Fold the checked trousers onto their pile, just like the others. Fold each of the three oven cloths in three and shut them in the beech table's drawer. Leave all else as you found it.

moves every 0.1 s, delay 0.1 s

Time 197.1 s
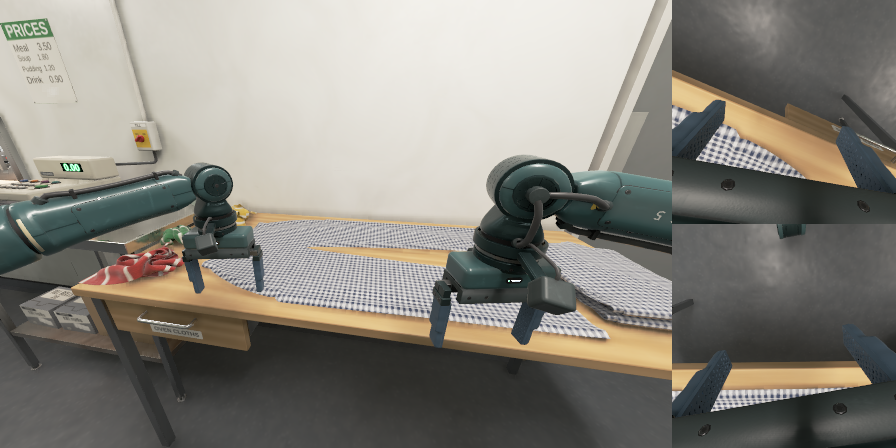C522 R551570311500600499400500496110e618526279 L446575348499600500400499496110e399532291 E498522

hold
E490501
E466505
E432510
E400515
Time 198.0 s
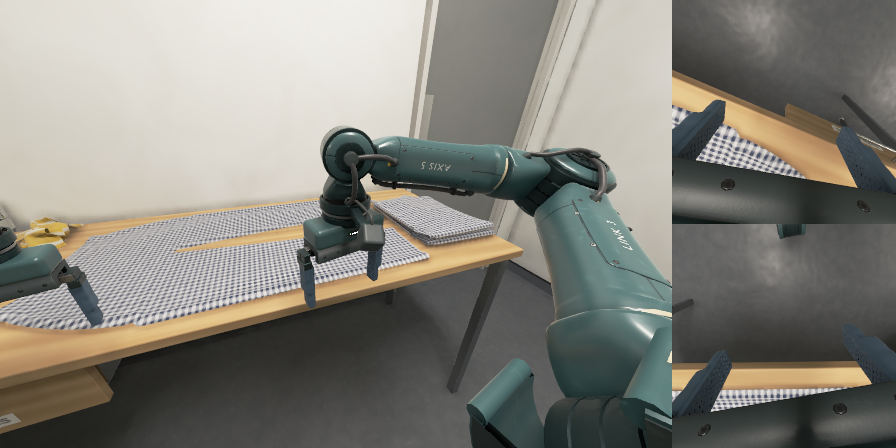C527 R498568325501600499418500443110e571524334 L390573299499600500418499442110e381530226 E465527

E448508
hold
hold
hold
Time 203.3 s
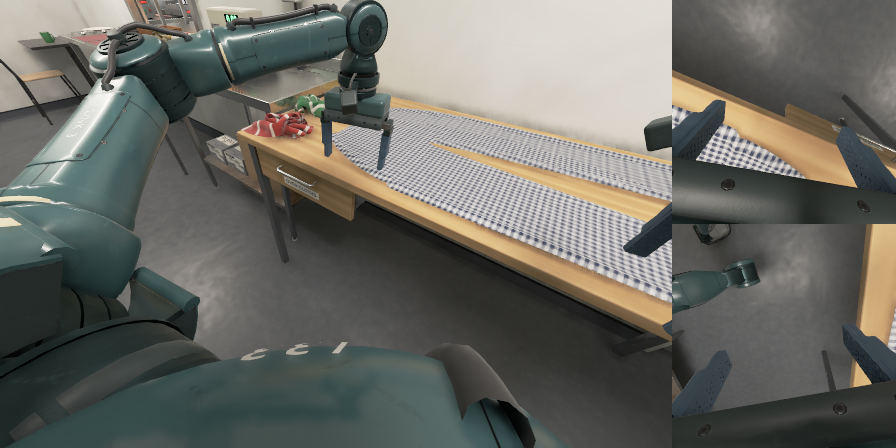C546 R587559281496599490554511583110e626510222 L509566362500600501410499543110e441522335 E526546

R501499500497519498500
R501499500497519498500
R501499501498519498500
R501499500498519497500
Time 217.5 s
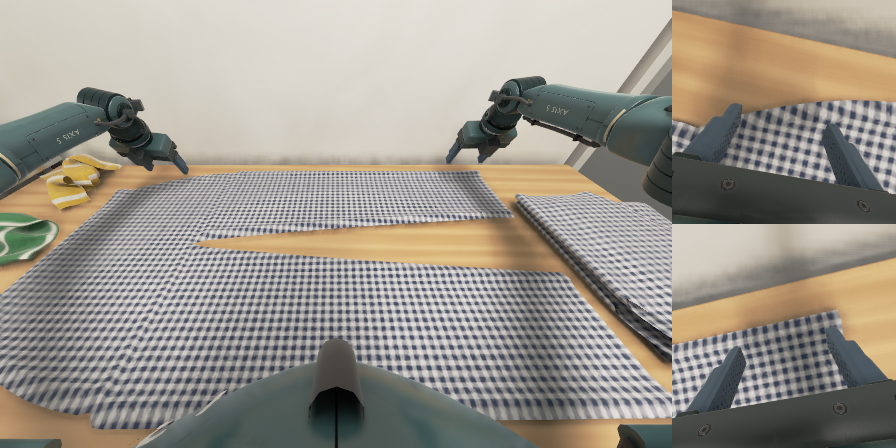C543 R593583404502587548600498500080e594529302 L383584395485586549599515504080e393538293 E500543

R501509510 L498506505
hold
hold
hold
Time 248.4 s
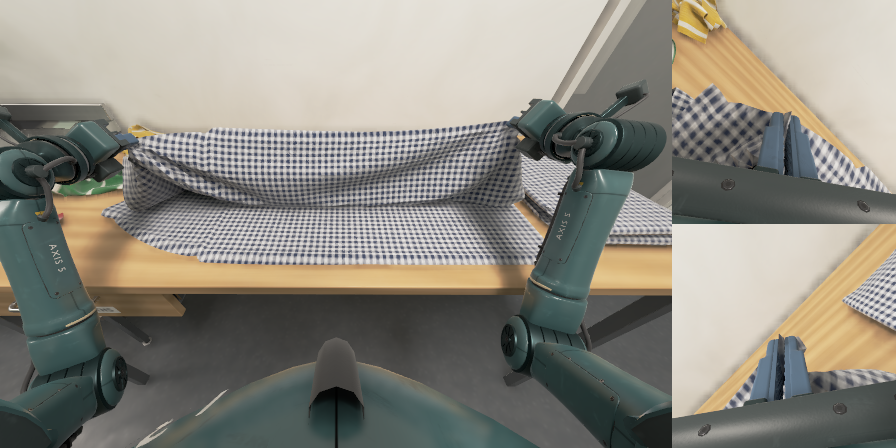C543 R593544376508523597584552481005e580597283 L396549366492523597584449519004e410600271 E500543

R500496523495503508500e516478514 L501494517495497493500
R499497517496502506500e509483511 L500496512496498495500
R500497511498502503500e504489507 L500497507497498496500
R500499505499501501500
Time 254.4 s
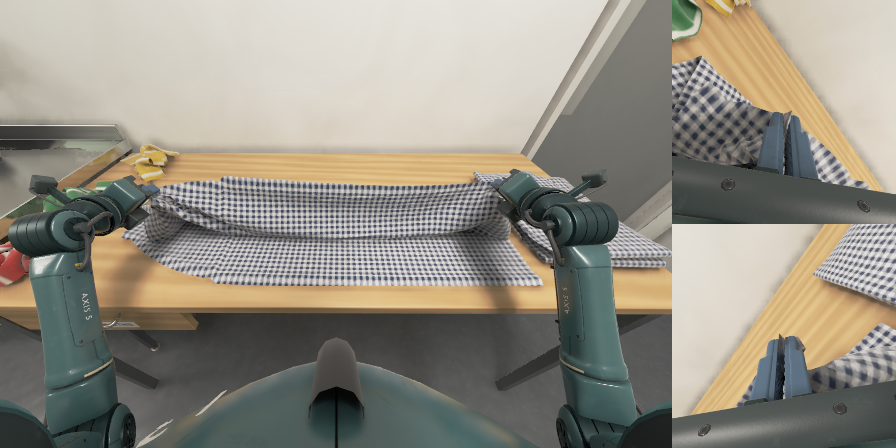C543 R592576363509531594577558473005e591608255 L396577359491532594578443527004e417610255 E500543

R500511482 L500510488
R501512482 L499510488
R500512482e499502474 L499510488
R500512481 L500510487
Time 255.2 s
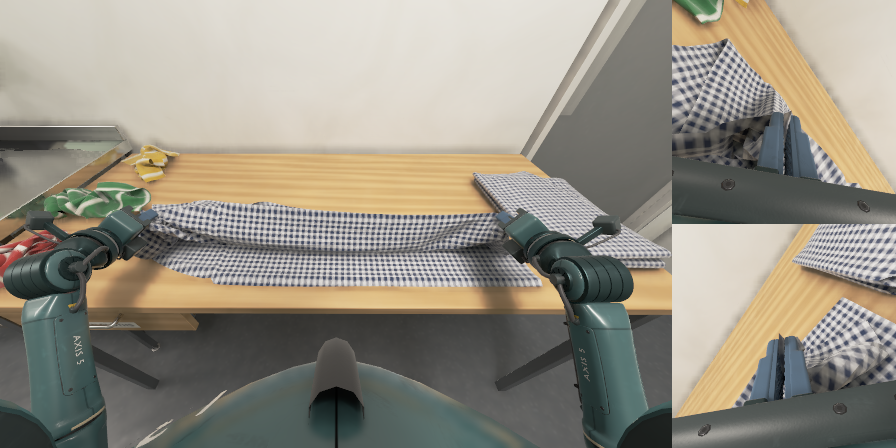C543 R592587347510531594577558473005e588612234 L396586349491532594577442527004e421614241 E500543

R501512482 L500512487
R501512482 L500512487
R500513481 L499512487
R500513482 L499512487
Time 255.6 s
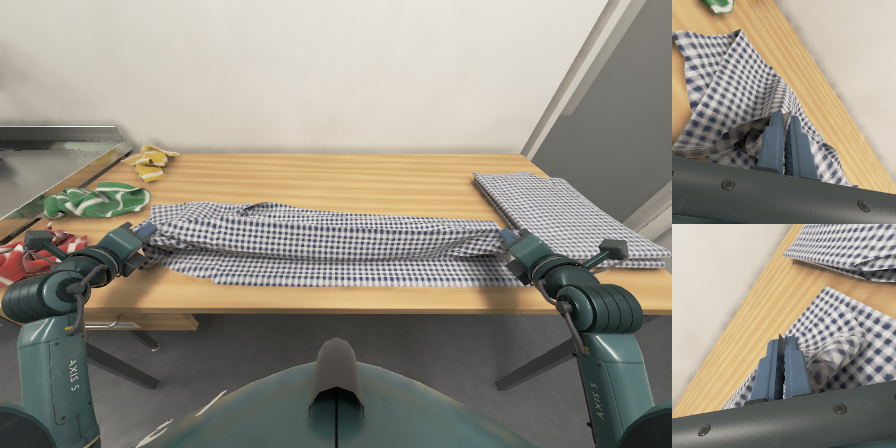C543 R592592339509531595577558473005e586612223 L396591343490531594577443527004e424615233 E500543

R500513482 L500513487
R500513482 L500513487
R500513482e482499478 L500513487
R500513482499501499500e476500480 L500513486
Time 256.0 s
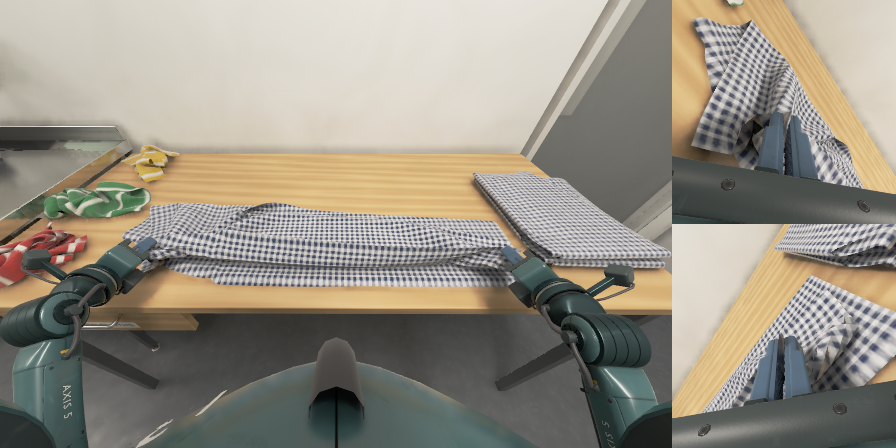C543 R592597331509531595577558473005e582610212 L396597338490532594577442527004e426615225 E500543

R500513482e475499480 L500513486
R500513482e478497481 L500513487
R500511486e483497485 L500511490
R500507491e488498490 L499508492
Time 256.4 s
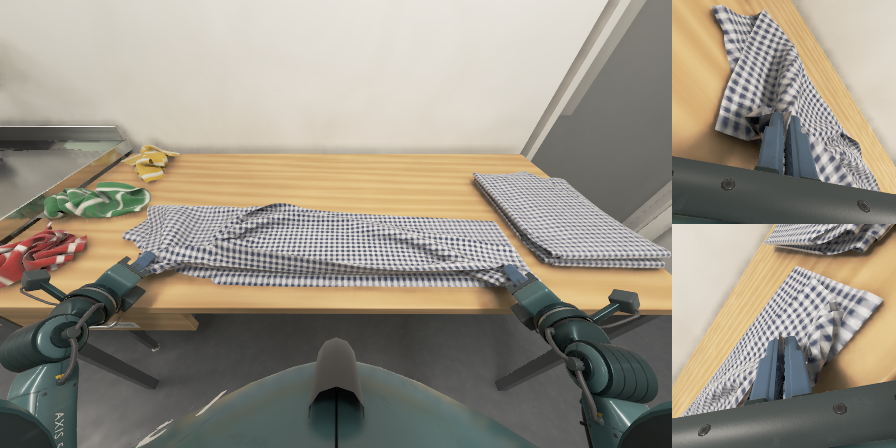C543 R592603324510532594577558472005e573609203 L397603332490532594577443527004e428614217 E500543

R500503495e493499495
Re497500498
L500500500
hold
hold
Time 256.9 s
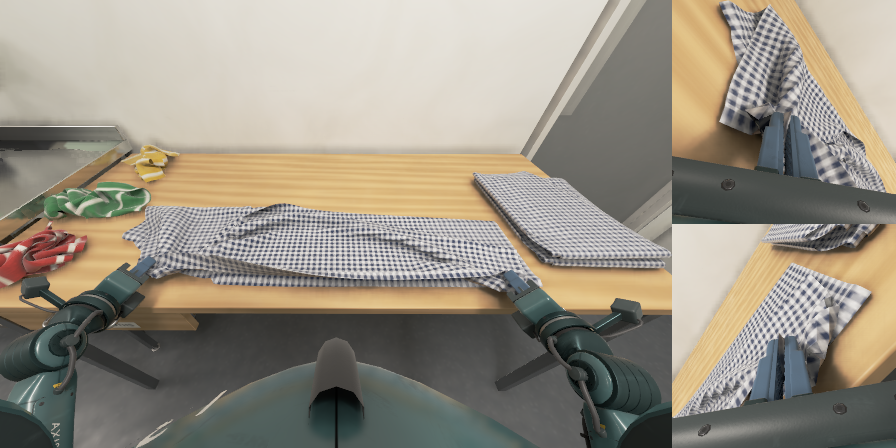C543 R592604322510532594577558472005e570609200 L396604331491532594577442527004e429613214 E500543

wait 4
R500500500500500500540 L500500500500500500540
L500500500500500500540
L500500499500500500539
hold
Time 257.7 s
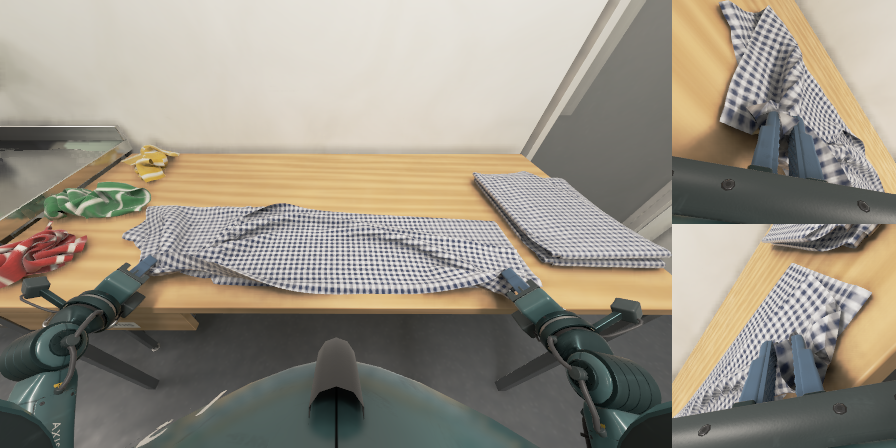C543 R592604322510532594577558472021e570609200 L396604331491531594577443527015e429613214 E500543

L500500500
hold
hold
hold
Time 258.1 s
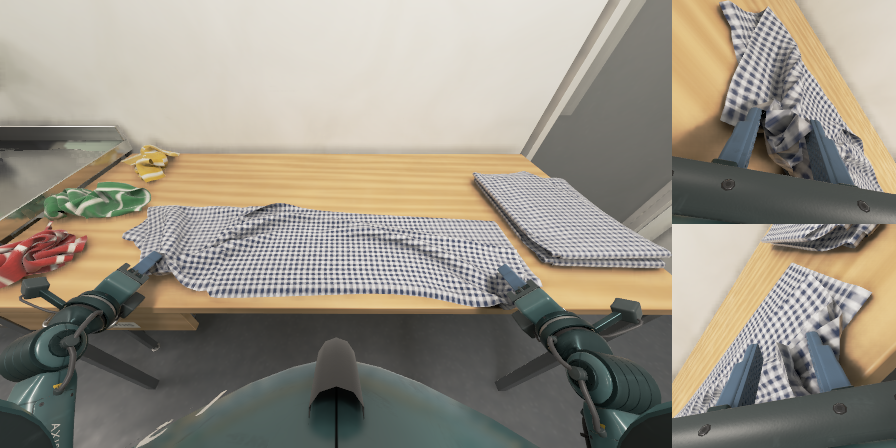C543 R592604322510532594577558472045e570609200 L396604331491531594577443527045e429613214 E500543

hold
R502494497499499500500 L498494496499500500500
R504487493498499500500 L496487493498500500500
R507480492497499500500 L494480490496501500500
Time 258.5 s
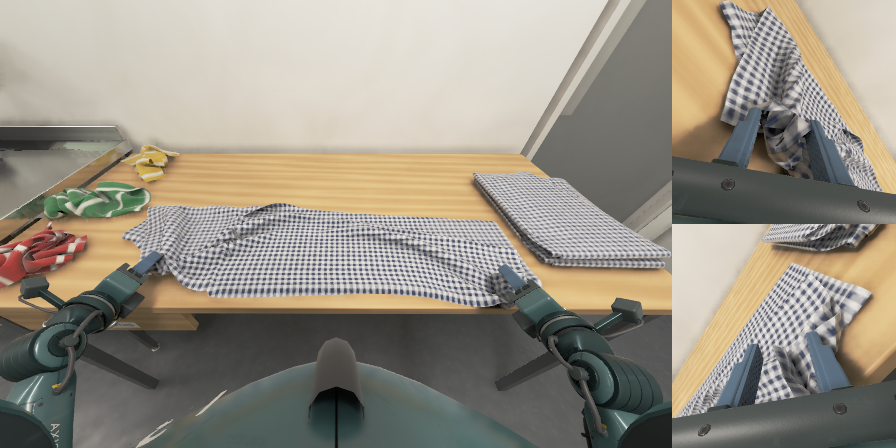C543 R592603322510532594577557472045e571609200 L396603330491532594577443527045e429613214 E500543

R509476493496499500500 L492476490495501500500
R511475497495498498500 L489475493495502502500
R513476501494497496500 L488476496494503504500
R514476504494497494500 L487477497493503506500
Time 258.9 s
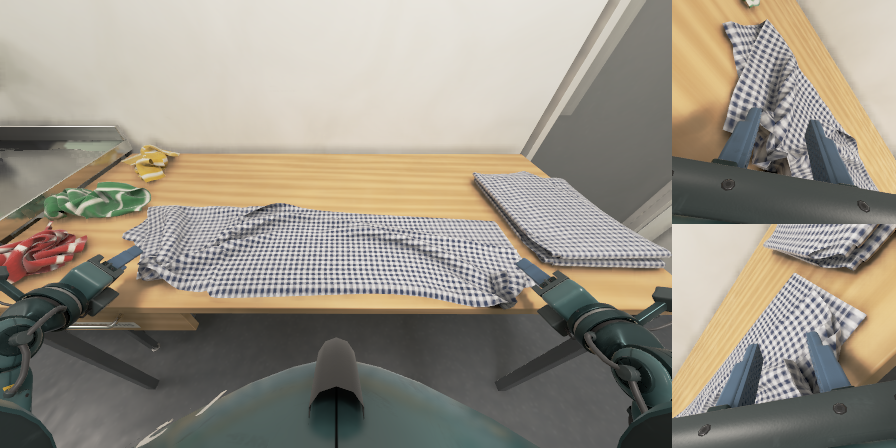C543 R596594319508538592578555471045e579607202 L393594326492538592578445530045e421612215 E500543

R515476504493497494500 L487477497493503506500
R517476503493497495500 L486477498493504506500
R519478504494496495500 L485479499494504506500
R521479505494496494500 L484480500494504505500
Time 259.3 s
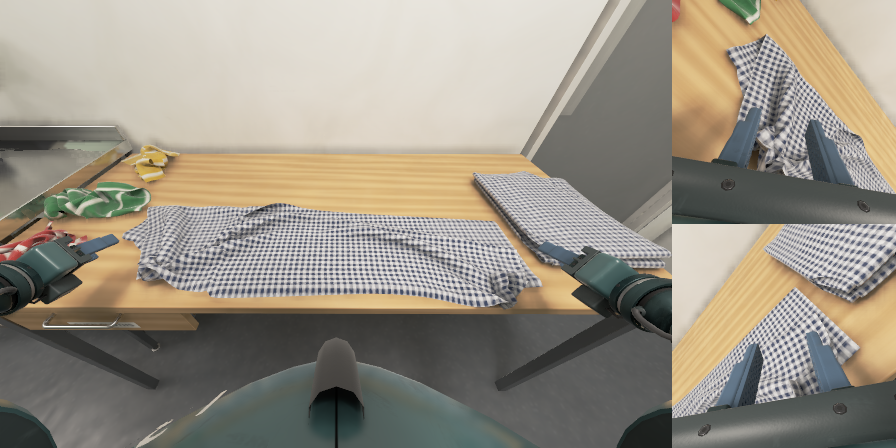C543 R602584320507546588584545470045e597603211 L387584325493546588584455531045e405606220 E500543

R523479506493496494500 L484480501493504505500
R525479507493497495500 L483480502493504506500
R527480508494497495500 L482482503493503506500
R529482509494496494500 L481482504494503506500
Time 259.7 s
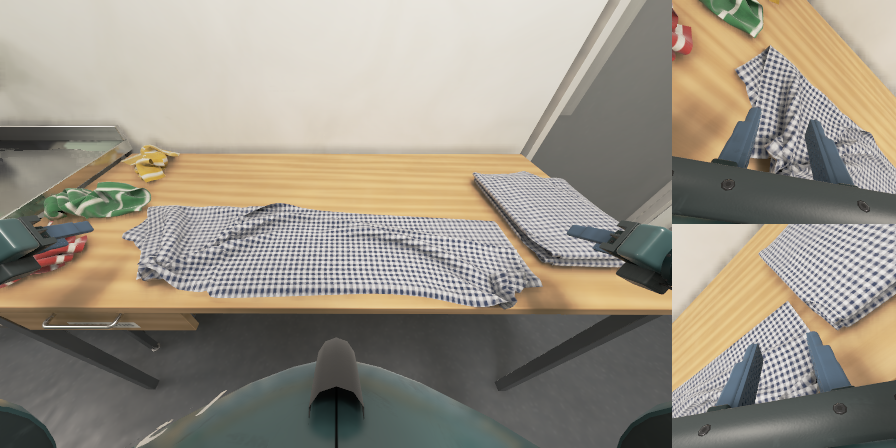C543 R612575323507554584589535470045e612594219 L380575325494554584589465529045e392597225 E500543

R529483510494496494500 L481483505494503506500
R524487509495497496500 L485487505495503504500
R518490506496499497500 L489491504496502503500
R509495503 L494495502
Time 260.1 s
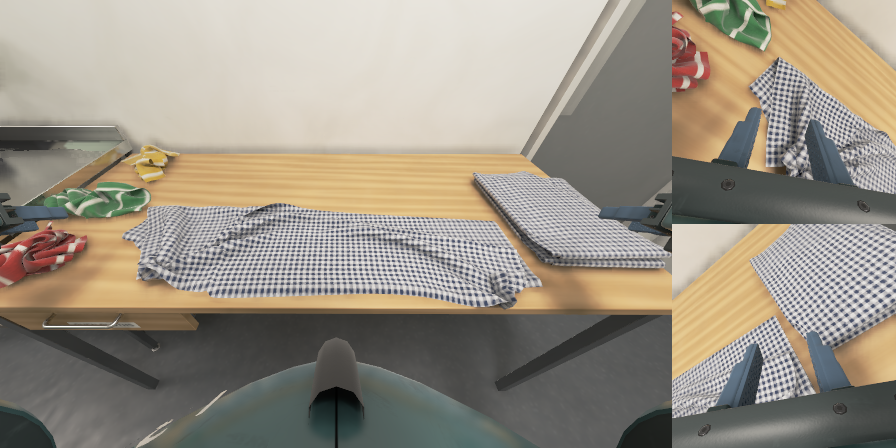C543 R624568327507561579593525473045e622583226 L373568327493561579593475528045e382587230 E500543

hold
hold
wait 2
L500501501
hold
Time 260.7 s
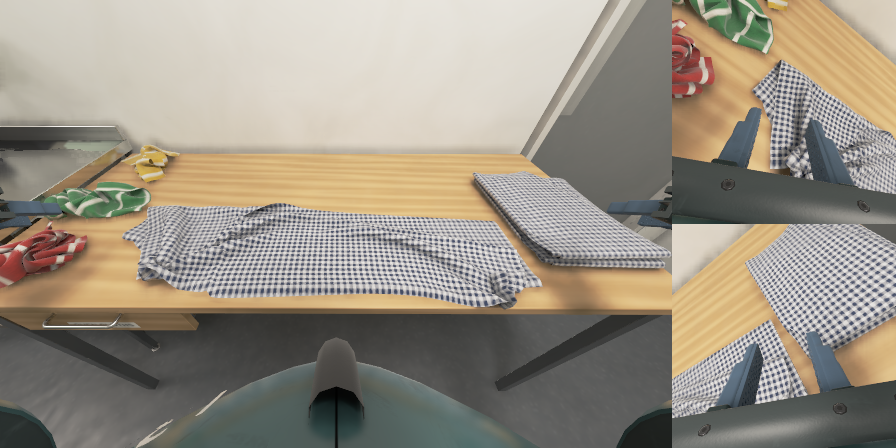C543 R626567328508562578593523472045e624581227 L371567328492562578593477528045e381585231 E500543

L500501501
hold
hold
hold
R497501499498501501506 L501502500498498498491
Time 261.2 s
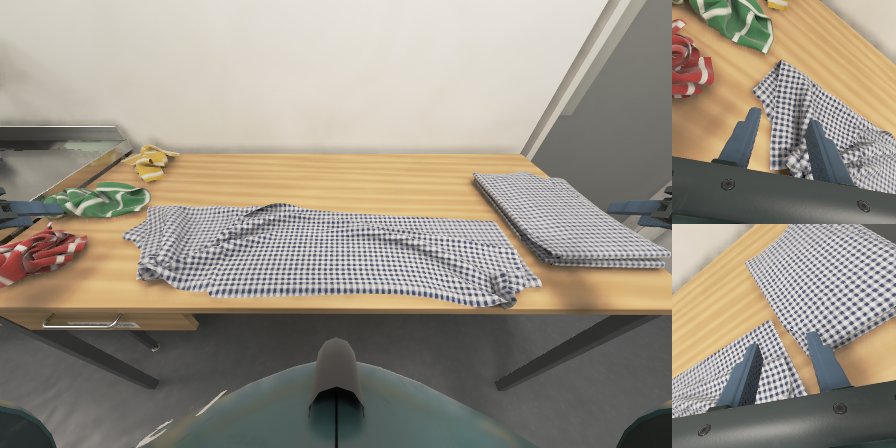C543 R626567328508562578593523472045e624581227 L371567328492562578593477528045e381585231 E500543

R493502499496502503500 L502503499496495496500
R489503498495504505500 L503505500494491494500
R487504498494505507500 L505507500493489492500
R486504497492506507500 L505507500492489491500
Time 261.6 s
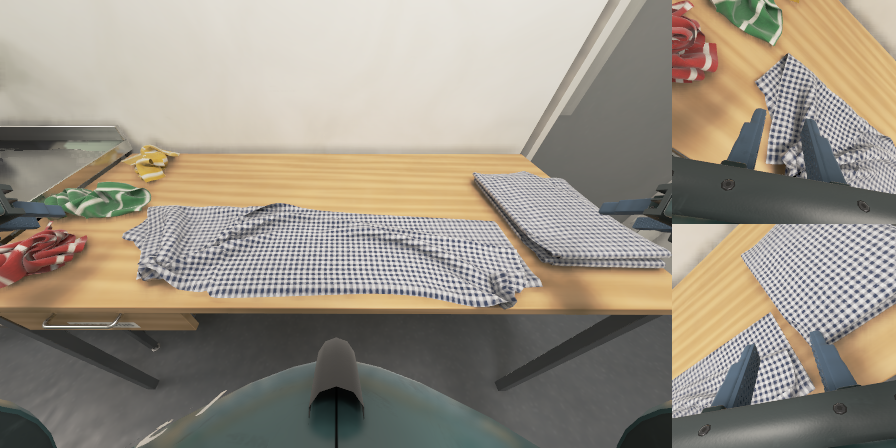C543 R623568327508567574590526467051e625579228 L372569328490568573588472538036e379583232 E500543

R485504497492506507500 L505508499492489491500
R485505497492505507500e508485506 L505508499492488492500
R486506497492505507500e508484505 L505508500492488492500
R486505497492506507500 L505509500492489491500
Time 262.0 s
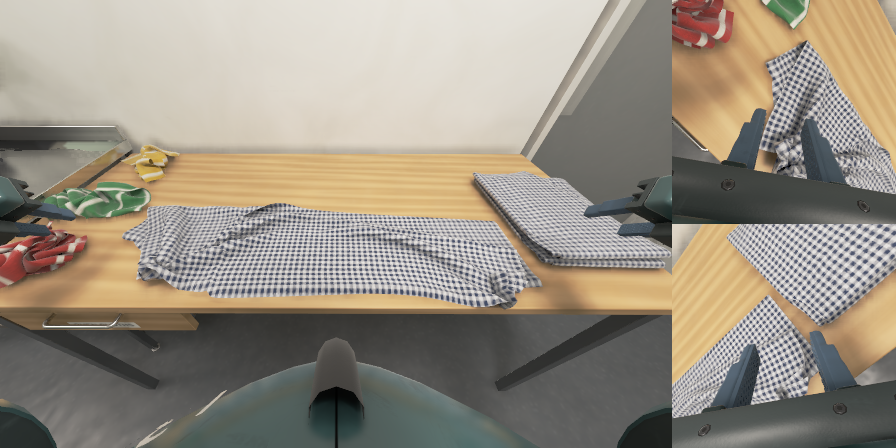C543 R617570325506576565584531456051e628574231 L374572328488577563576467556036e376579235 E500543

R486505497493506507500 L505509499493489491500
R485506497493505507500 L506509499493488491500
R486506496493505507500 L506508499492489492500
R486506496492506508500 L505509500492489492500
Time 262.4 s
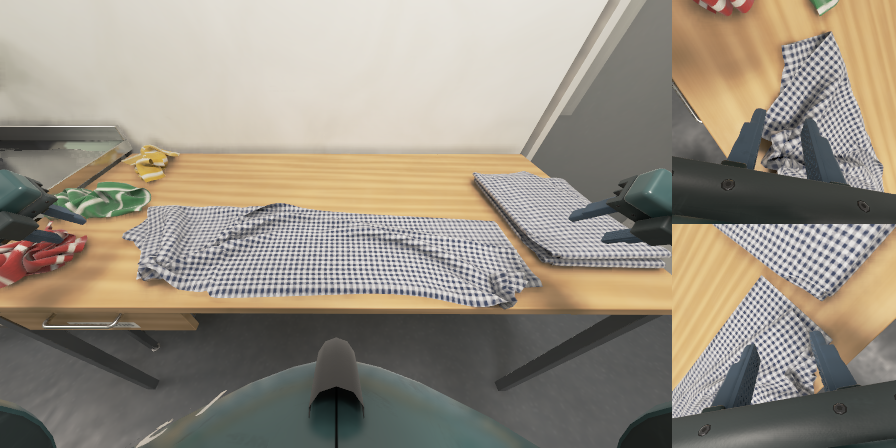C543 R611572324504583556577533445051e631568233 L377576328489585552561464571036e374575239 E500543

R486506496492506507500 L505510500492488491500e494486506
R487506497493506506500 L505510499493487492500e492481501
R487506496494507505500 L505509499494487494500e493483501
R488506496495507505500 L505510500495486495500e496489504
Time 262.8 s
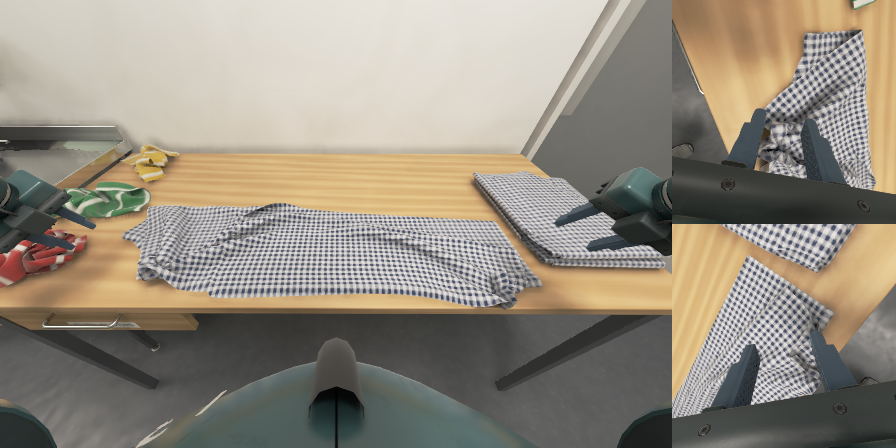C543 R605575322500589546568534434051e633561236 L379580328491591541542467584036e372568241 E500543

R487506496494507504500 L505510500495485495500e496487504
R487507497494507504500 L505510500495485495500e495482503
R487508497494508504500 L505511500495486495500e497486506
R488508496495508504500 L505511500495486495500
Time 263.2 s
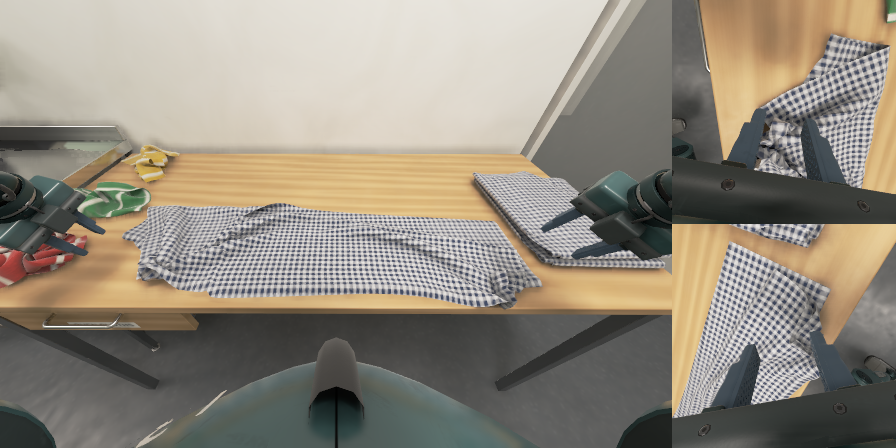C543 R600578320500592538558531425051e635554238 L381585328490594531520471594036e370562243 E500543

R488508496495508504500 L505511500495485496500
R488509497494507505500 L505512500495485496500
R488509497494507504500 L505513500495486495500e503504510
R488509497494508504500 L505513500495486495500e501500507
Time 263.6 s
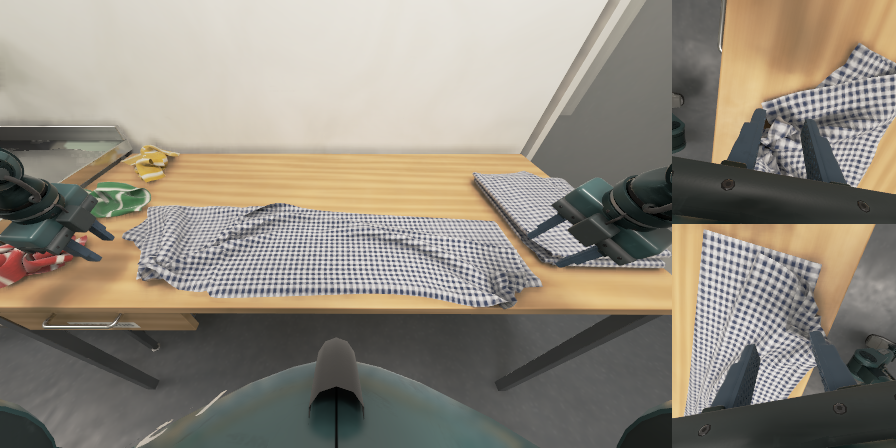C543 R595582319498595530546528416051e636543239 L383590328491597522497478597036e370562247 E500543

R487510496494508504500 L505512500495485495500e502502508
R488510496495507505500 L505513500495485495500e503503509
R489509497495507505500 L505513500495486495500e502501507
R491507497496506503500 L504510500496489497500
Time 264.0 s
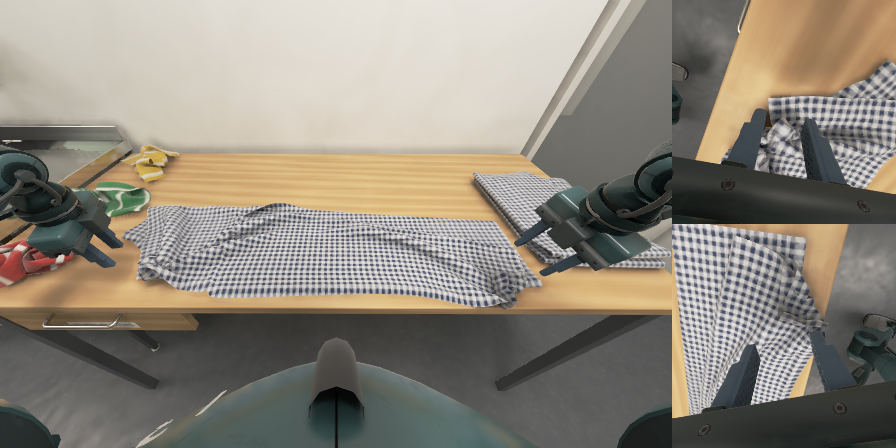C543 R590586317495597523534523409051e635528242 L385596328494599513475486596036e371563250 E500543

R494505498497504502500 L503507500497493498500
R496503499
L500501500500499499500
L500500500
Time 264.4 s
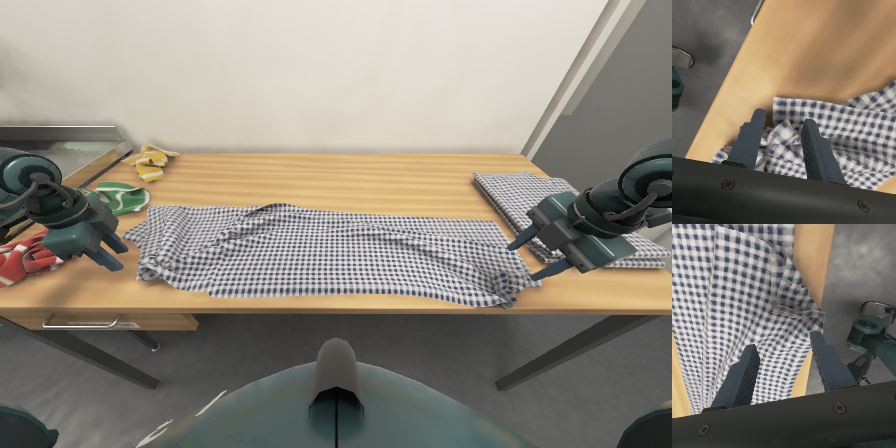C543 R587588316494598519529520406051e633523245 L386598328496600509466490593036e372564252 E500543

hold
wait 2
R501500501
L500499500
hold
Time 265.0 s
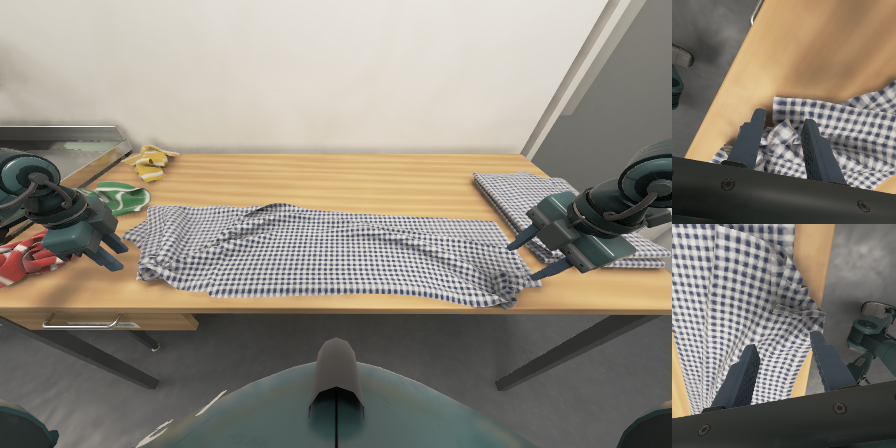C543 R588588316494598519529520406051e633523245 L386598328497600509465490593036e372564252 E500543

hold
hold
R500500500500496499490 L500500501
R501500500500492498500 L501501501
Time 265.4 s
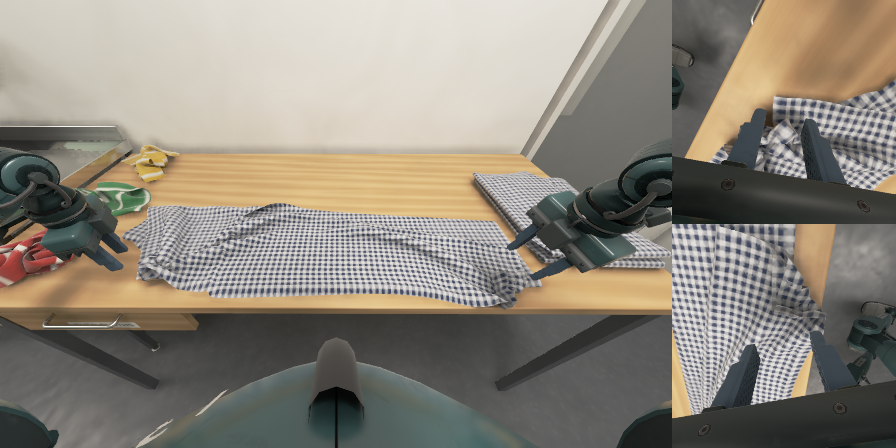C543 R588588316494598519530520407051e633523245 L386598328497600509465490593036e372564252 E500543

R501500501500488496500 L503502502
R501501501500485495500 L504502503e500498503
R501502501500484495500 L504503503e499495502
R502503501500484496500e500502502 L503503502e499496501
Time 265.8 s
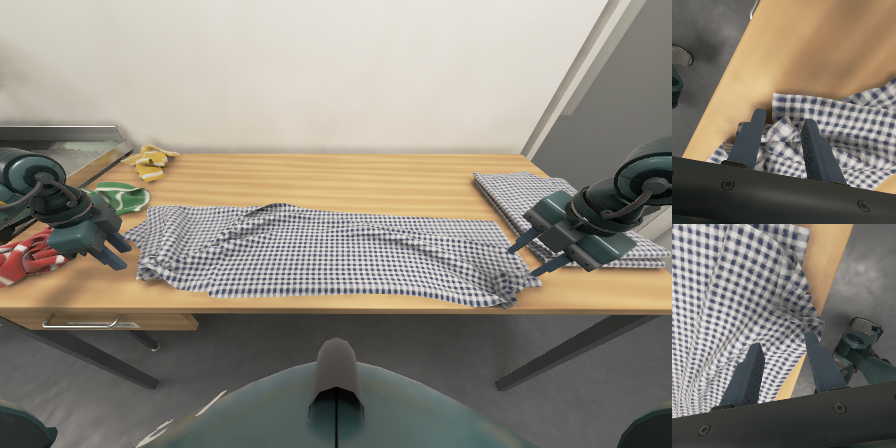C543 R588588317496598518548518414041e633521246 L387599329497600509466490593036e372564253 E500543

R502503501500483496500 L503504502e500499502
R501503501501483495500 L502504502
R501503501501484495500 L502504502
R501505501500484495500 L503505502
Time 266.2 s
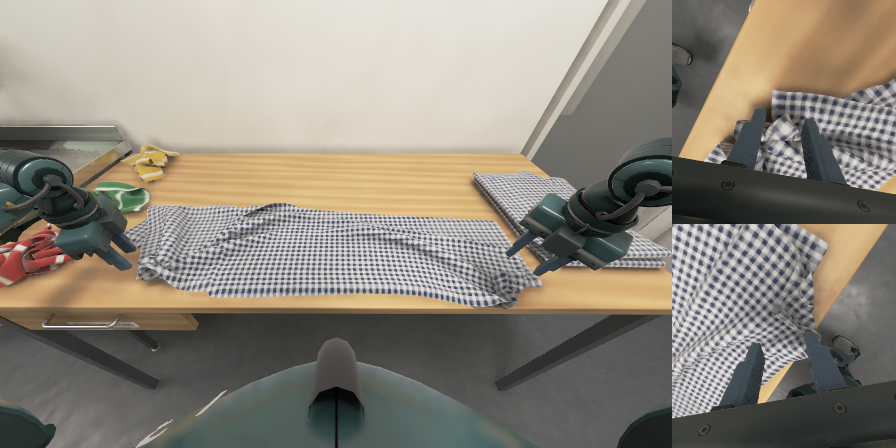C543 R589589317498598518569514429041e632520247 L388600330497600509465490593036e372563254 E500543

R501505502500484495500 L503505502
R501505502500484495500 L502506502
R501506502501483496500 L501506501500499500500
R501507502501483496500 L501506501
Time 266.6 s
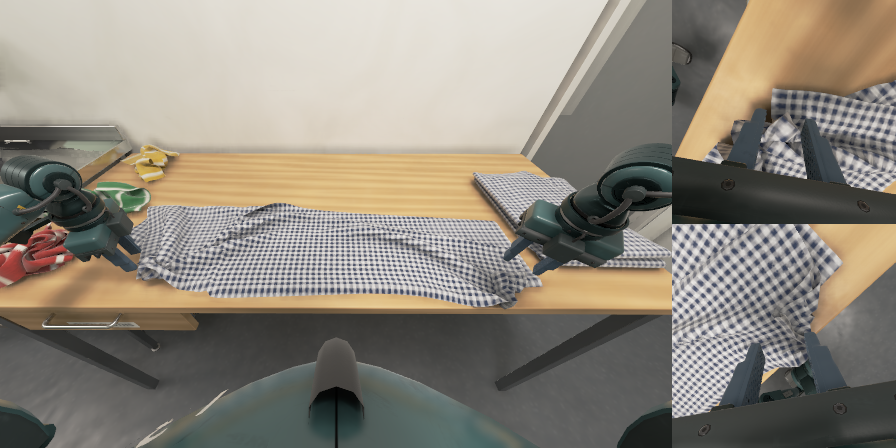C543 R589592318501598518585509448041e632519249 L390602330497600509465490593036e373565254 E500543

R501507502500484495500 L501506501
R501507502500484495500 L501507501
R500507502500484495500 L501507500
R501509502500485496500 L501507500
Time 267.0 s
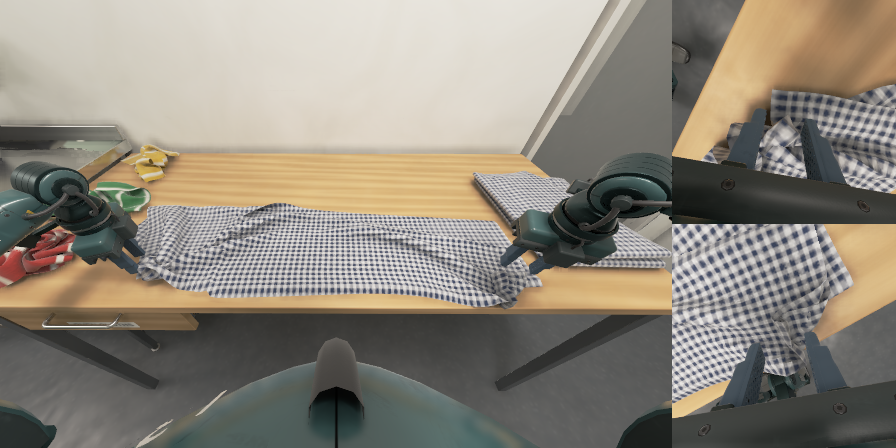C543 R590595319503598519595503470041e631518251 L390605331497600509465490593036e373566254 E500543

R500512502500490497500 L500508500
R500515502 L500508500
R500520502 L500509500
R501523503501500500500 L500510500
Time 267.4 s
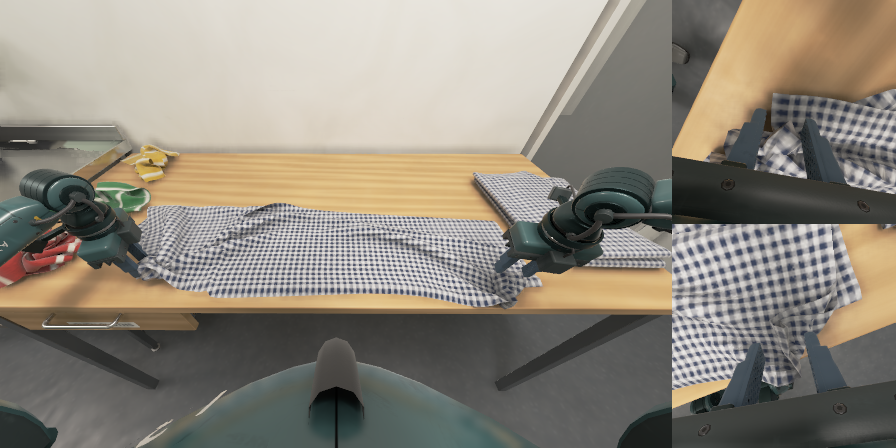C543 R590600320504598519598499482041e630517254 L390608331497600509465490593036e373566254 E500543

R500520502 L500508500
R500514501 L500505500
R500507501
L500501500
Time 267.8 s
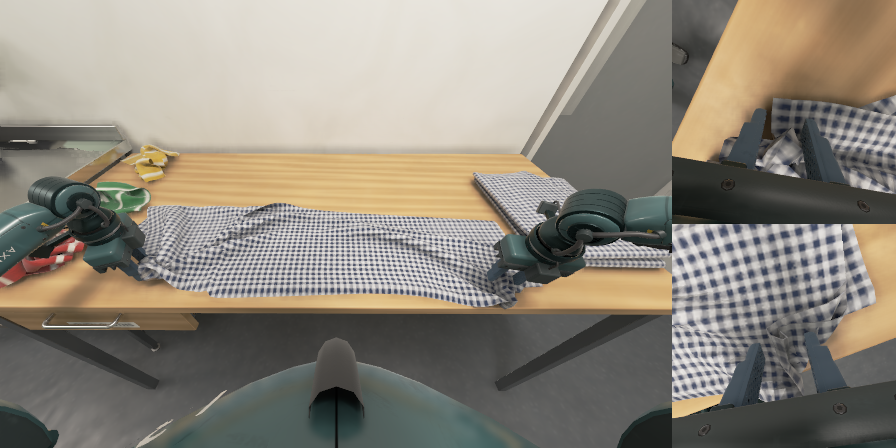C543 R590608320504598520598500482041e629518258 L390612331497600509465490593036e374567253 E500543

R500500500
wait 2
L500501500
L500503500
L500504500
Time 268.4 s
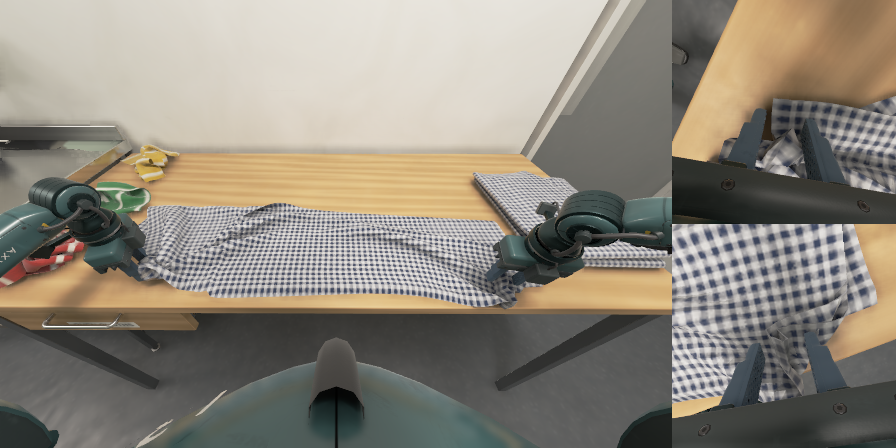C543 R590608320504598520598500482041e629518258 L390612331497600509465490593036e374567253 E500543

L500504500
L500503500
L500504500
L500504500
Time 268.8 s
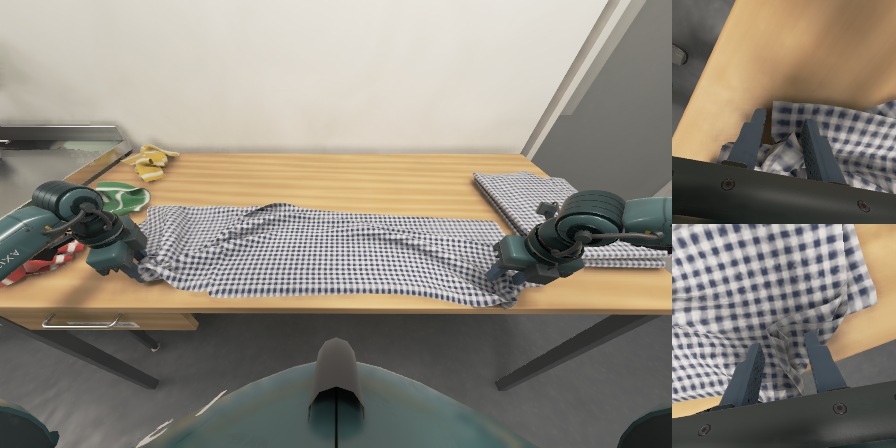C543 R590608320504598520598500482041e629518258 L390613331497600509465490593036e374568253 E500543

L500504500
L500503500
L500500500
hold
hold
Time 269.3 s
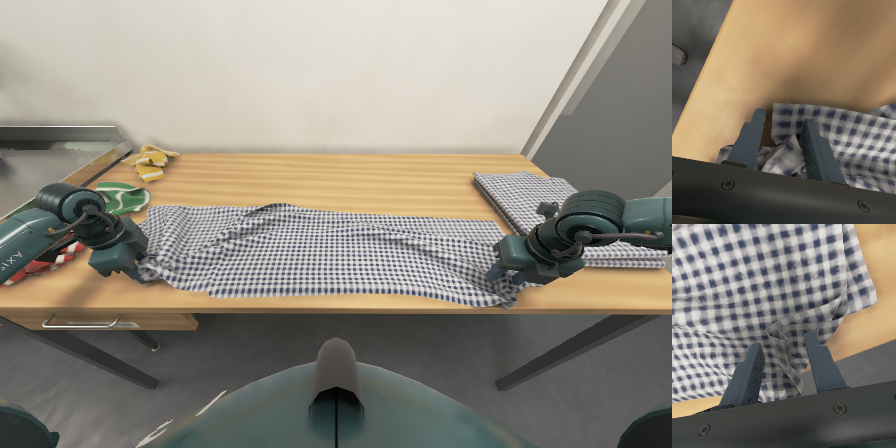C543 R590608320504598520598500482041e629518258 L390614331497600509465490593036e374568253 E500543

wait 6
L500502500
L500503500
L500504500
hold
hold
L500503500500500500495
L500503501
L499503503500500500492
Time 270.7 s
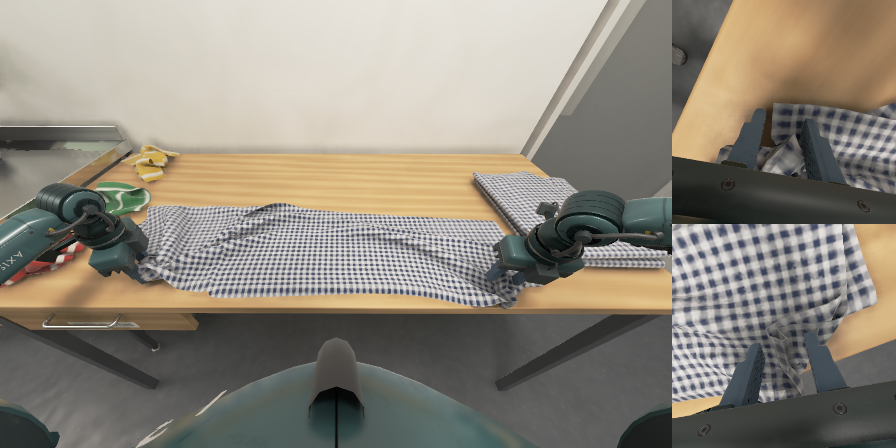C543 R590608320504598520598500482041e629518258 L390614331497600509465490593034e374568253 E500543

L498503504
L499502504500500500494
L499502504
L499503503500500500495
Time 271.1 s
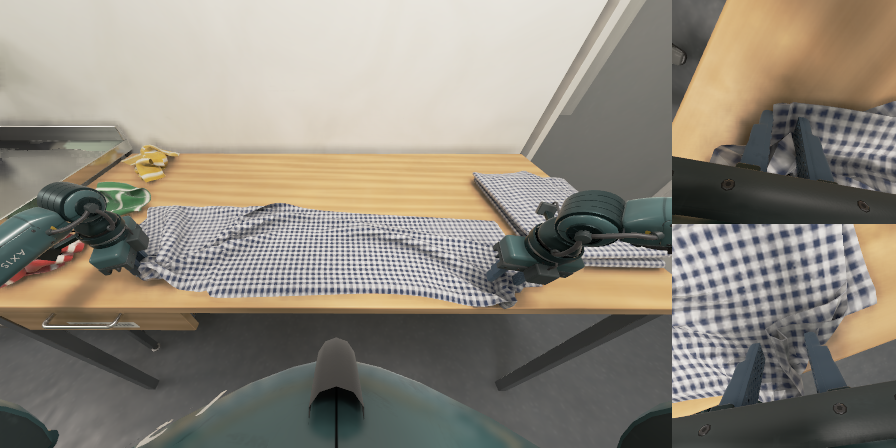C543 R590608320504598520598500482041e629518258 L389614332496600509465490593020e374569254 E500543

L499503503
L499503503500500500492
L499503504500500500492
L499503504500500500495
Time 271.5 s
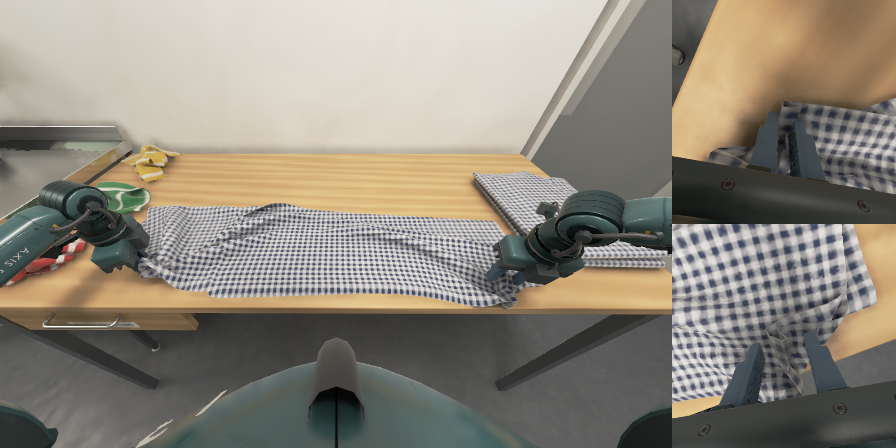C543 R590608320504598520598500482041e629518258 L389614333496599510465490593010e375569255 E500543

L499503502500500500495
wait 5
L500503501
hold
hold
hold
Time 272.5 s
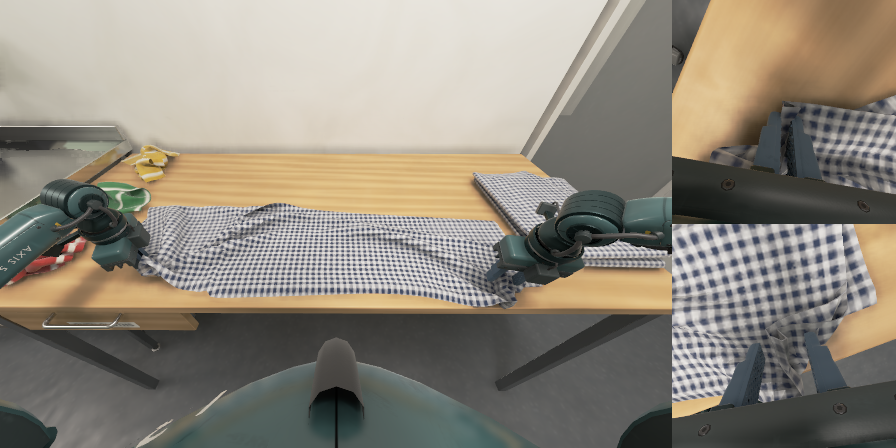C543 R590608320504598520598500482041e629518258 L389614334496599510465489593008e375570256 E500543

R500500500500500500460
hold
hold
hold
hold
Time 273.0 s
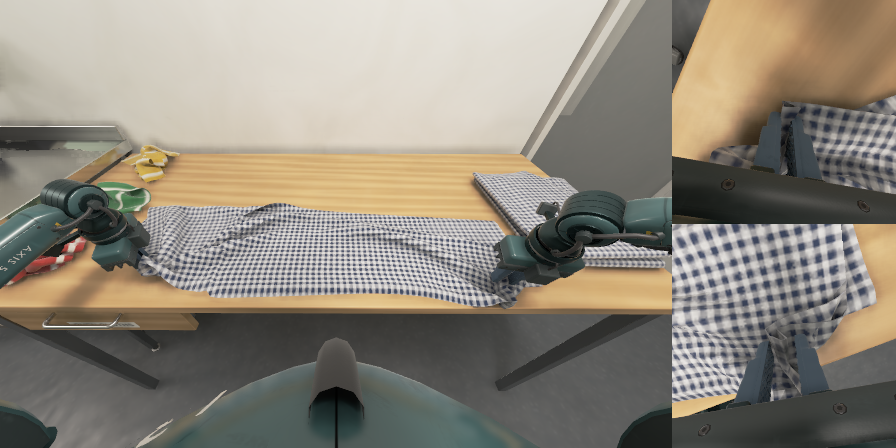C543 R590608320504598520598500482018e629518258 L389614334496599510465489593008e375570256 E500543

hold
hold
hold
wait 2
R501494502500504501500 L499500501499501500500
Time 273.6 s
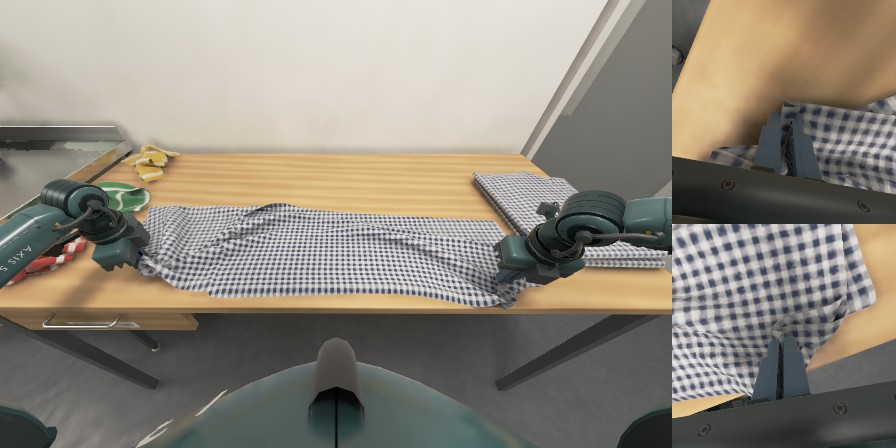C543 R590608320504598520598500482002e629518258 L389614334496599510465489593008e375570256 E500543

R502487503501508502500 L497496501
R504480504501512503500 L496492501500502500500
R506476505502515504500 L495488501500503500500
R506475507502516505500 L495487502500503500500
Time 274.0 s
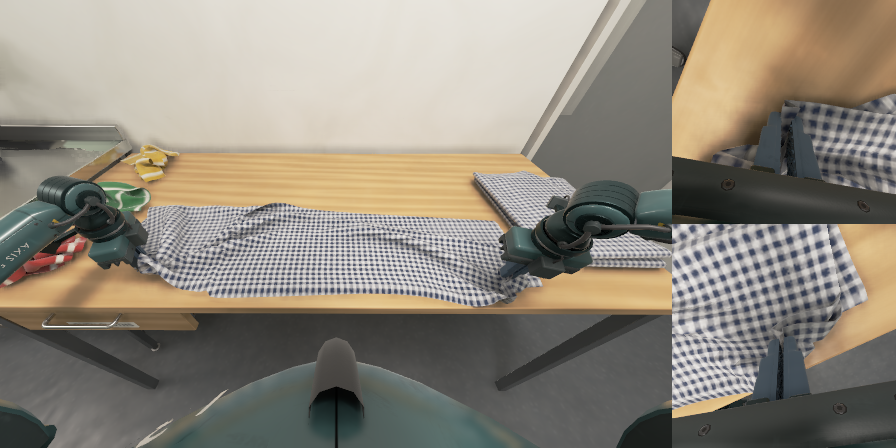C543 R591603321504598520596502472002e630518255 L388613334496600509466490594008e375569256 E500543

R506476509502517504500 L494487503500503500500
R506476511502517504500 L494488503500503500500
R506477511501516504500 L494489503500503500500
R506479511502516504500 L493491504500503500500
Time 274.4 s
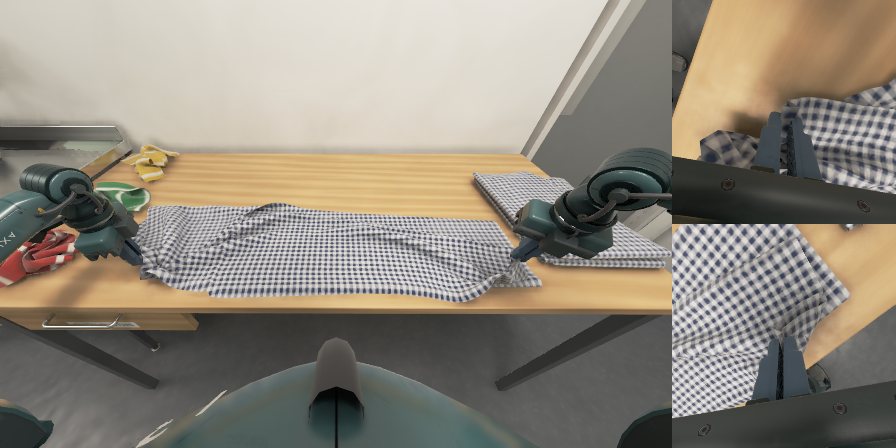C543 R593593325503597523586509450003e630517252 L385607335497600509471490595008e375567258 E500543

R506481512502516504500 L493492504500503500500
R506482513502516505500 L493494504501503500500
R506483514502515505500 L492494505501503500500
R505483515502513504500 L492494505501504500500
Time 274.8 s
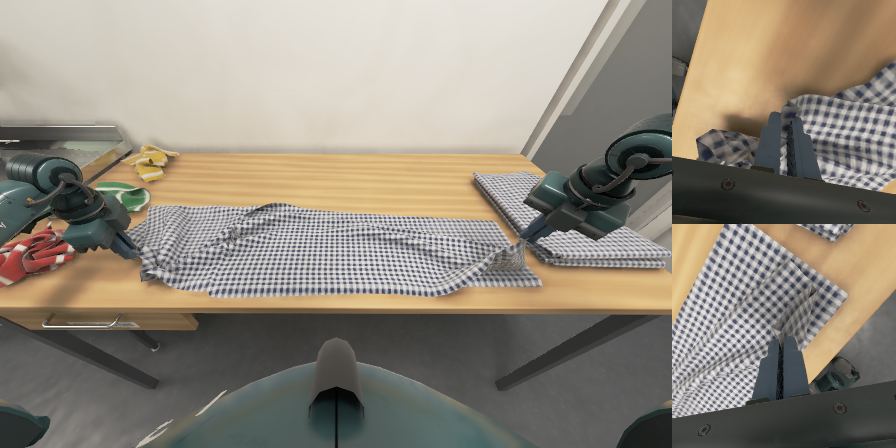C543 R596584330502597525571516431003e629514252 L383604337497600509475490596008e375566259 E500543

R505484517501512504500 L492495506502505500500
R505485519501512504500 L491495507502504500500
R505485520502512504500 L491495508502504500500
R504486521502512504500 L491496508502504500500
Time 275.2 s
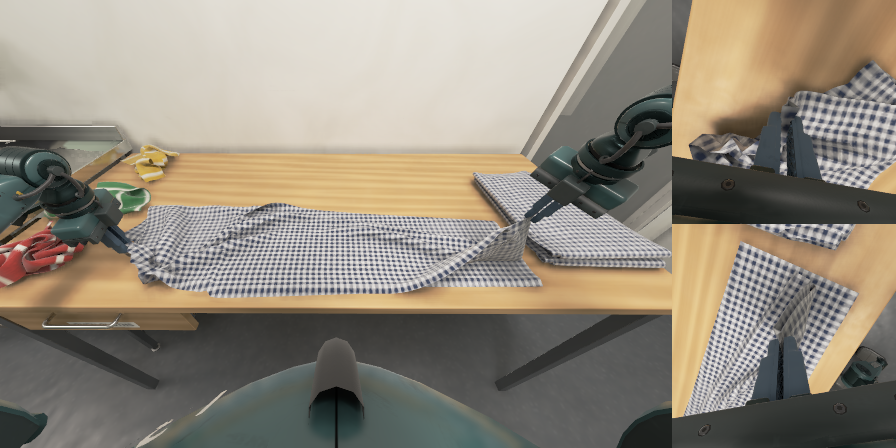C543 R598577337501596526555521419003e627510255 L379601339498599512481488597008e375565260 E500543

R504486524502512505500 L490495508502504500500
R505486526502512504500 L489496509502504500500
R505487526503512504500 L489497510502505501500
R504488528503512504500e490496518 L489497511502505501500
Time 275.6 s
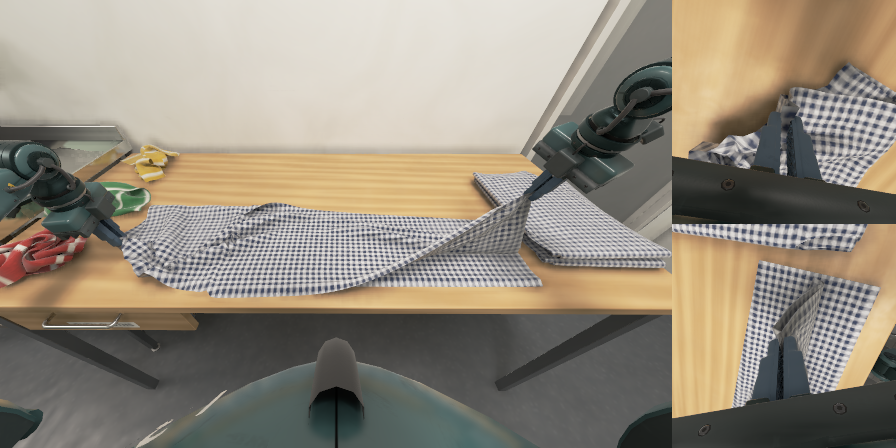C543 R600572347500596529539526412003e623506261 L375599343499599514487486598008e375564262 E500543

R504489529502512504500e489498520 L489497511502504500500
R504490530502512504500 L488497512502504500500
R504489531502513505500 L487497512502504500500
R504490532502513505500 L488498512502504500500
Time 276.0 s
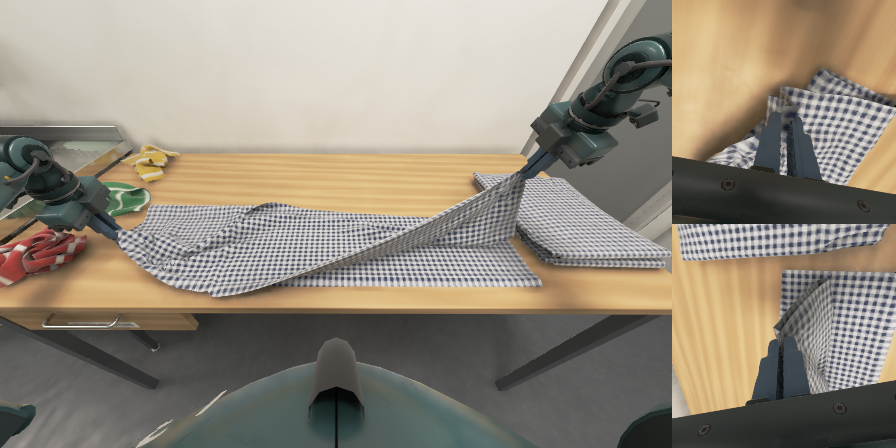C543 R602567360500595532521531407003e618504269 L370598347499599517493483598008e377564266 E500543

R504492532502512504500 L488499512502504501500
R503495526502509503500 L490499510501503501500
R502496519501506502500 L493499507501502500500
R502498510501504501500 L496500503
